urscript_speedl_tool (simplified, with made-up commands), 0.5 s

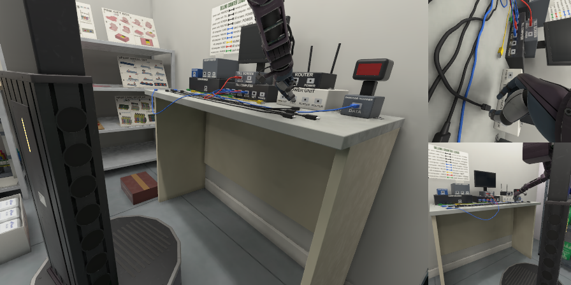R 262 50 676, 64 76 1, -2 0 100, 14, tips 12 21 104, 12 58 105, 5 36 62, -8 34 56, -18 32 50. Base. Camera 939, 2 31 95, 100 -6 0

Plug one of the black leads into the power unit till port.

speedl(in_tool([-0.002, 0.000, 0.002, -0.11, 0.00, -0.12]), a=5)
rq_move(241)
set_thumb([0.001, 0.008, -0.001])
set_index([0.002, -0.010, -0.001])
set_middle([0.000, 0.000, 0.000])
set_ring([0.000, -0.001, -0.002])
set_little([-0.001, 0.002, 0.000])
set_base([0.000, 0.000, 0.000])
